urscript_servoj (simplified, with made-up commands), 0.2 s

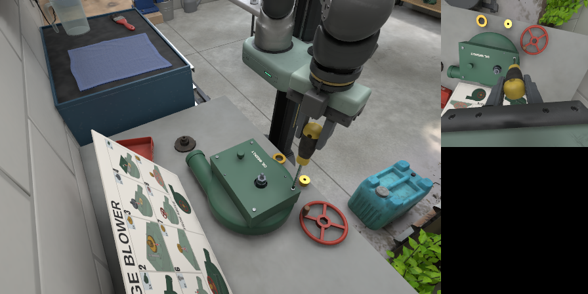R joints -57 46 -1 57 1 78 -139, 398 552 291, 0 0 -100, -27 96 0, 32. Torso joints 584. Camera 704 757 629, -32 -59 -74, -87 50 -2
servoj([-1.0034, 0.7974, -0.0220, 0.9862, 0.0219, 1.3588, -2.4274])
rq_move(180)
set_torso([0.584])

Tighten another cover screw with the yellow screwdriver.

servoj([-1.0371, 0.7988, -0.0912, 0.9965, 0.0725, 1.3474, -2.0434])
rq_move(255)
